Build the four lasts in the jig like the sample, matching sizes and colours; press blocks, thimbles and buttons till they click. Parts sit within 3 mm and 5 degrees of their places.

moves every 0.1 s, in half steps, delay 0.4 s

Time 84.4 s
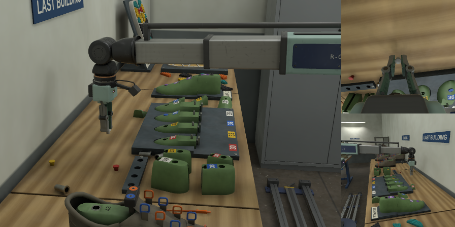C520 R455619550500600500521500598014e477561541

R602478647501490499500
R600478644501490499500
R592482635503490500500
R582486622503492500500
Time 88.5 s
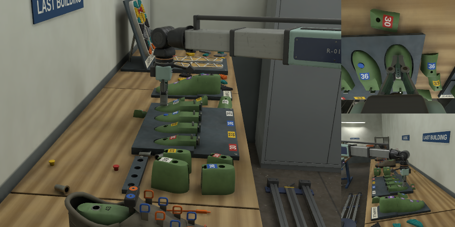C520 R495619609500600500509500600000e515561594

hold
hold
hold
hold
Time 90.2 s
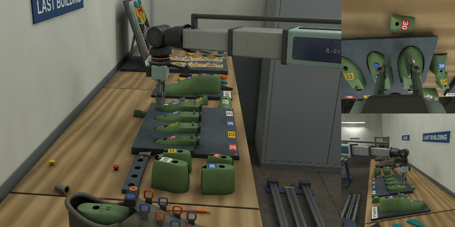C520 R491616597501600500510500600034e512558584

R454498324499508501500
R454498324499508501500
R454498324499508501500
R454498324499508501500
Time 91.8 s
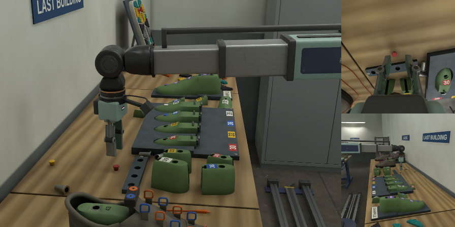C520 R465617501501600501525499597034e489558500

hold
R501504501
R503512500
R503526500
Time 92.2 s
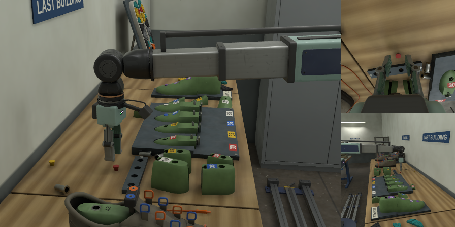C520 R464618499500600500525500597034e489560499

R503538500
R500538500
R500530500500500500466
hold
R503508500
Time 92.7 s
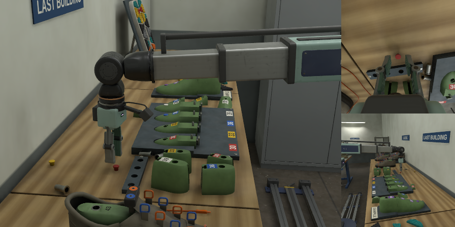C520 R464621499500600500525500597034e489561499

hold
hold
hold
hold
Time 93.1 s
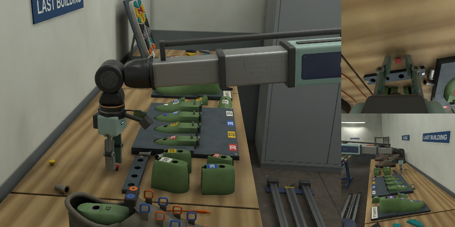C520 R465625499500600500525500597031e489566499

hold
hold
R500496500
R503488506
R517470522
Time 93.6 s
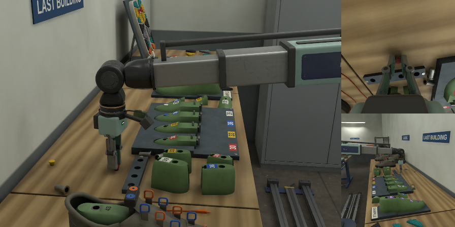C520 R465625499500600500525500597014e490566499

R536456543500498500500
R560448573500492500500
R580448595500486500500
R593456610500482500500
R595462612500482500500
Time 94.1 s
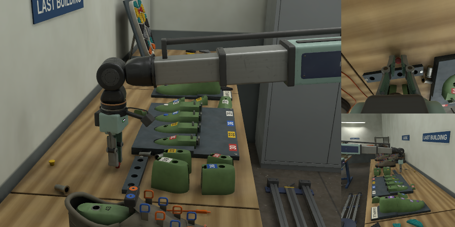C520 R466623501500600500525500597015e490564500

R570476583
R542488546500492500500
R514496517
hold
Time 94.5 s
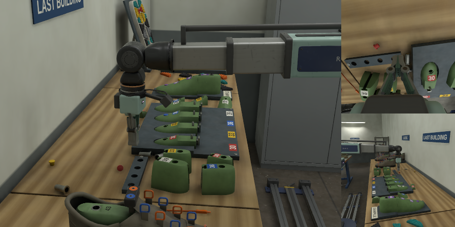C520 R478615515500600500519500598000e501558511

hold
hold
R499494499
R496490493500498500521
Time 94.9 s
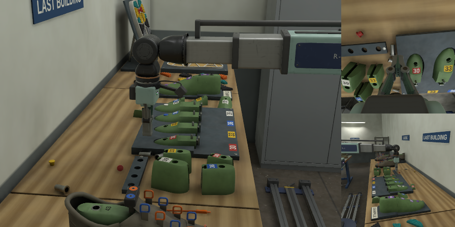C520 R485613523500600499514501599000e510555519

R488486478499488496500
R481488462500470489500
R477492455501440476500
R478496456507410465500
R477500458511388457500
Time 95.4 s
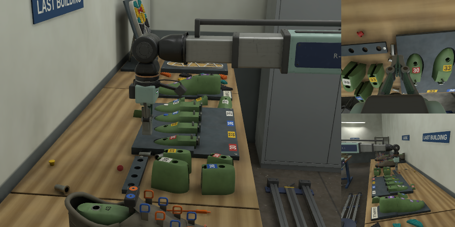C520 R485612523500600500513500599006e510554519

R475502456519376454500
R472504451526372456500
R470506448533370460500
R468508450539370468500
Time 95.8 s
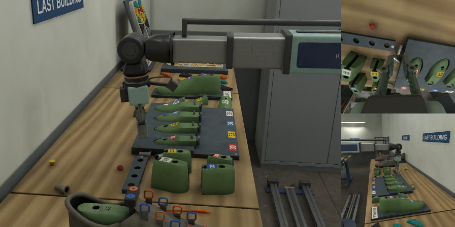C520 R482610516512599503480499598021e501553513

R468508452544370475500
R470506459546374484500
R473506462545384491500
R473512459535412495500
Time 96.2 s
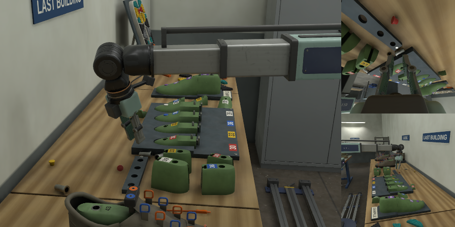C520 R477611509523592530422499563021e489557495

R473518457521444498500
R478522465511472500500
R486522478
R493516490
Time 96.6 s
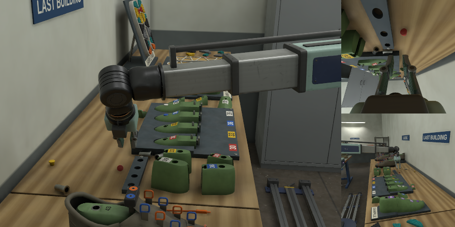C520 R472613503500580560400500501021e495564474

hold
hold
hold
hold
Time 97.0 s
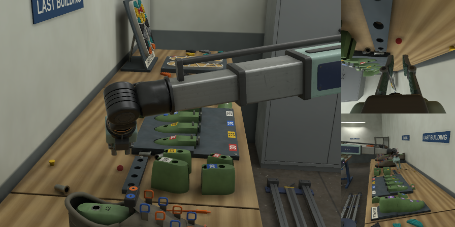C520 R469616498490575565401501484021e499569466

R500508500499494501500
R500518500499490501500
R500536500499486501500
R500550500500486500500
R500550500500490500500
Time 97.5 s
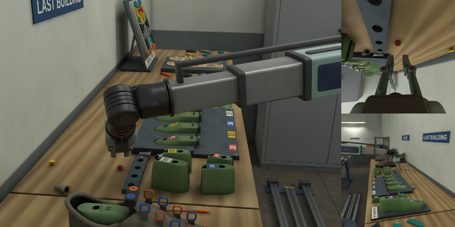C520 R469617497489575565401500483021e499571465

R500540500
R500524500
R500512500499500501479
hold
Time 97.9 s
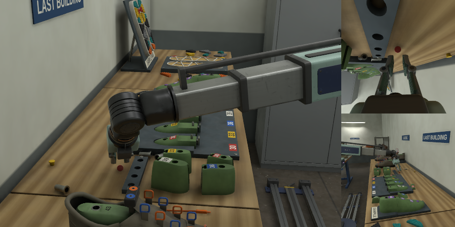C520 R469622497485575564403500477021e501574466

R500502503500500500500
hold
hold
hold
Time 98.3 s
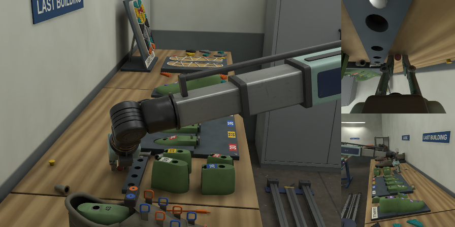C520 R469626497483575564403500475020e502578466

hold
R500494500
R500486503
R500466508496504499500
R502450516486514497500
R502456518462538496500
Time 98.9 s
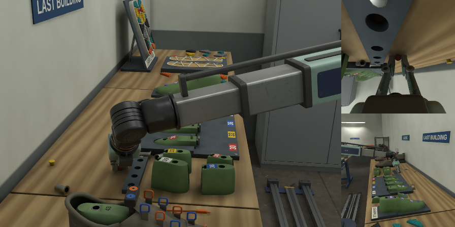C520 R469626497483575564403500475015e502579466

R503470517438564495500
R503486514419582500500
R502492513411592508500
R500496514408594520500
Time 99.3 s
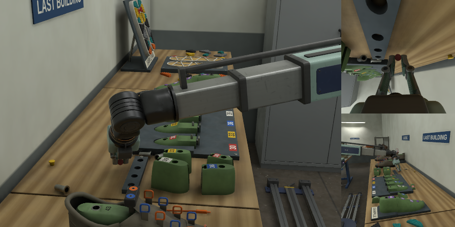C520 R469622498485577562403500477015e502574468

R499496516410596532500
R496498518414596545500
R495500517422596555500
R493502516430594563500
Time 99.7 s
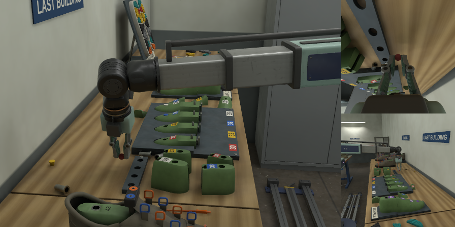C520 R470619501504597526403498522015e493563485

R495504517443588564500
R496516521460568553500
R499530524476544536500
R499536518
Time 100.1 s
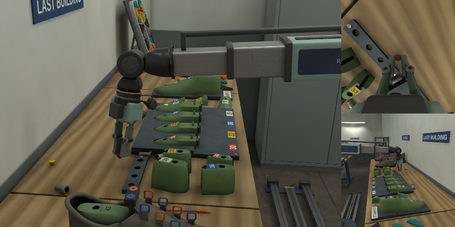C520 R469619504482597484427498569015e501561509

R500532511494510509500
hold
hold
hold
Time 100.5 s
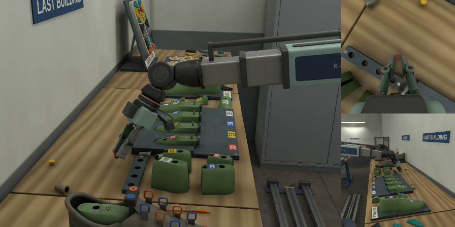C520 R468622507450583476456500590015e520570517

R500502500
hold
hold
R500502500
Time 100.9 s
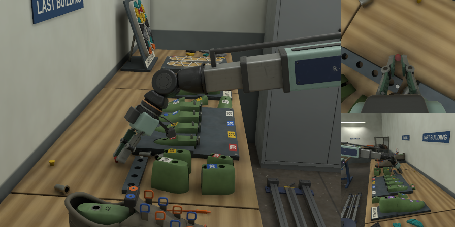C520 R468625508447582476459500591015e522574518

R500506500
R500508500
R499508499500500500515
R500506500
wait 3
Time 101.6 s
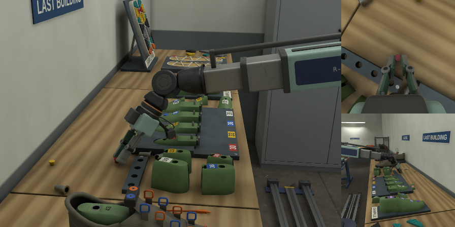C520 R468626508447582476458500591015e522575518

hold
hold
R500494500
R499486499503500497500
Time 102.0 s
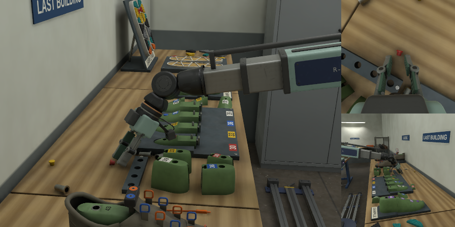C520 R468626508447582476458500591030e522575518

R491474497507504484500
R484464496514510466500
R477462495525520435500
R475464498534528408500
R475462498540534388500
R473462499538538381500
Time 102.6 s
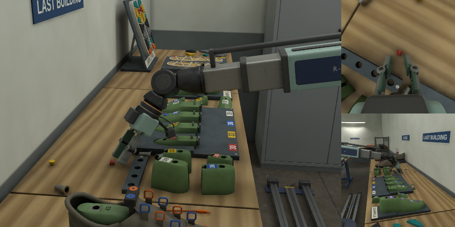C520 R468625508449583477459500591030e521573517

R473464496531534391500
R474474495523528411500
R480490495513518440500
R490504496
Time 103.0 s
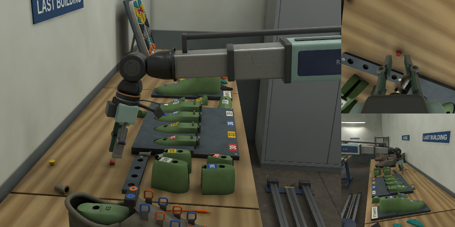C520 R465620507486599494470502595030e498562509

hold
hold
R500504500500500497500
hold
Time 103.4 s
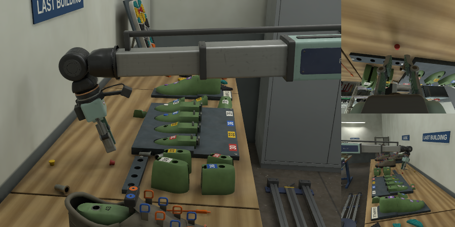C520 R461615506536593505486500599030e465561503

hold
hold
R500508500500502500500
R501518501500504500500
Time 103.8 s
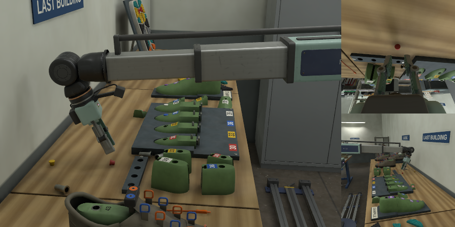C520 R460616506542591506488499599030e462563502

R501538501500506500500
R501550501499506499500
R500550500
R500540500
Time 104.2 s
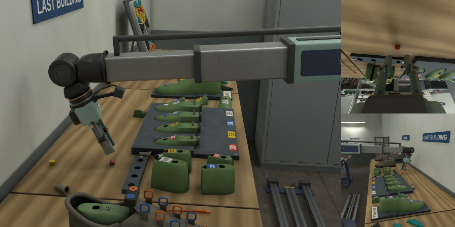C520 R460617506542591505488500599030e461564502

R501526499
R501512499500502500470
hold
hold
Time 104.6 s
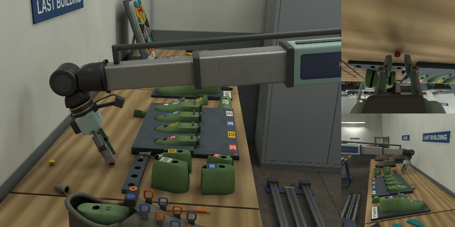C520 R460624506543590504491500600030e461569503

R501500501
hold
hold
hold
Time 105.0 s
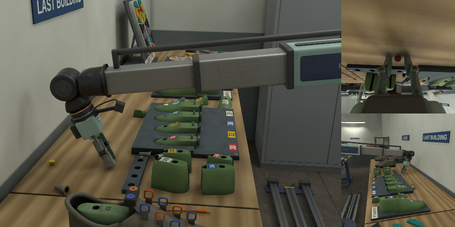C520 R461626506543590503492500600024e461572503

hold
R499492501
R496486504499496504500
R489480511497482520500
R480478517493466538500
R475482523482442564500
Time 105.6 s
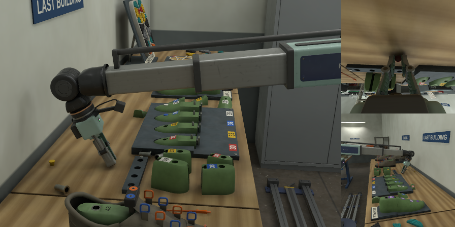C520 R461626506543590503492500600015e461572504

R472486523470424582500
R468488524457412592500
R465486525445408594500
R468488522432408587500
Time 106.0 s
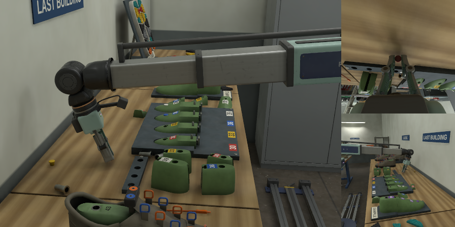C520 R459624508532595505481501598015e464568504

R471490522426410579500
R473498522432424562500
R475508523444442546500
R480516517462466527500
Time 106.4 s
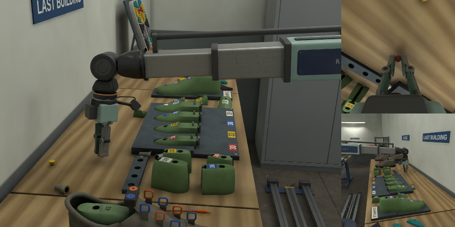C520 R454622511487598485438504578015e484564514

R489520511480482514500
R494514506
R499510501
hold
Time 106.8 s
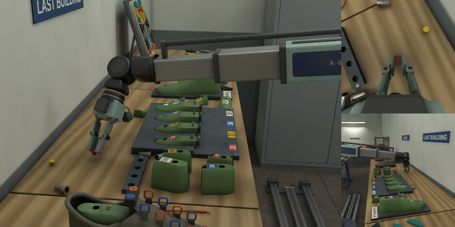C520 R450622515472579445412501547015e490573537

R500502500
hold
hold
R500502500503500497500
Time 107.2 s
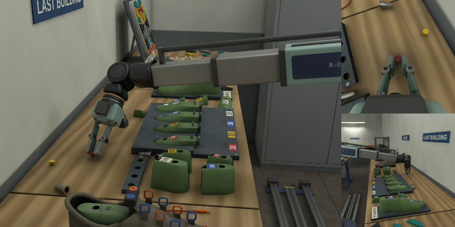C520 R449625516472574439409500542015e489578543

R500506500506500497500
R500510500507500496500
R499510499508500497500
R499508499506500497500
R500504500
hold
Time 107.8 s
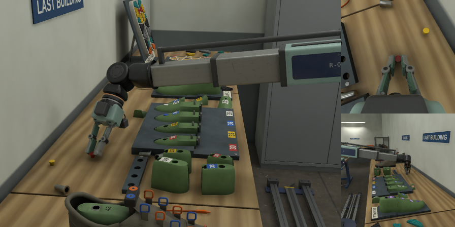C520 R449625516472576441409500542015e488578543

R501500501500500500515
hold
R501500501
hold
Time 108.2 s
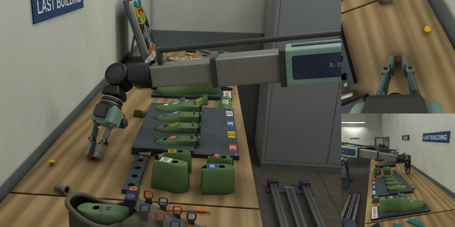C520 R449626515474578443409500542015e488578541

hold
hold
hold
R500494500
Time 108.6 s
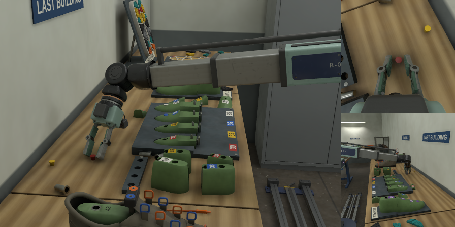C520 R449626516474578443409500542030e488578541

R499486499503502497504
R497472497515510493500
R494460494534518483500
R493454490558532467500
R490452487577544452500
R490462487580548447500
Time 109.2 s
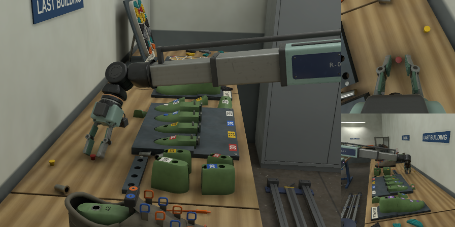C520 R449626516474578443409500542032e488577541

R489472489570544451500
R493488493548532465500
R494502497
R499508499511508491500
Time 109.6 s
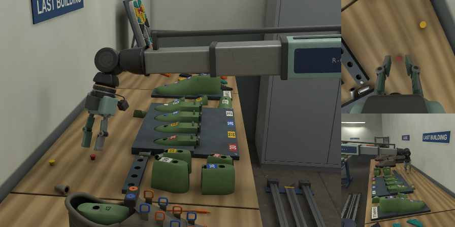C520 R448619514483595473418502557034e484565528

hold
hold
hold
hold
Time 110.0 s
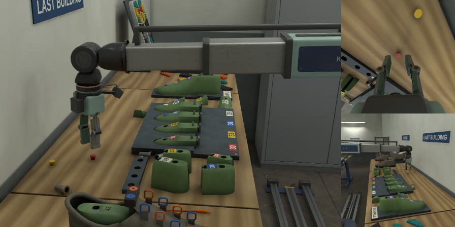C520 R447617513499600499429500570034e473559512

R500506500
R500512500
R499528501
R499542501
R499542501
R500534500500500500466
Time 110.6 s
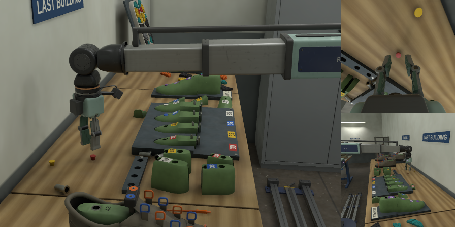C520 R447618513500600500429500571034e472560511

R501520501
hold
R501504501
hold
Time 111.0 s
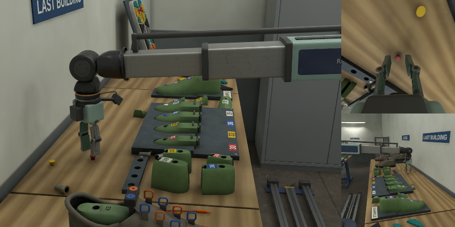C520 R447623513500600500429500571034e472564511

hold
hold
hold
R501494501
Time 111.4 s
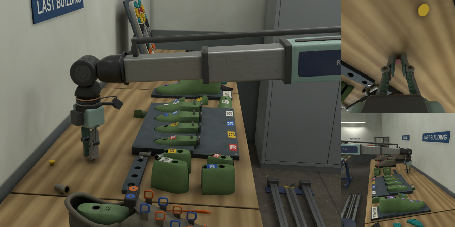C520 R447625513500600500429500571015e472566511

R509484503
R533466515500504500500
R564452529500512500500
R600446547500544500500
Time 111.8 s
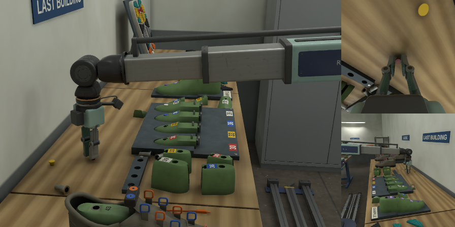C520 R447625513500600500429500571014e472566511

R628448558500574500500
R645456566500592500500
R655460570500596500500
R648470566499596499500
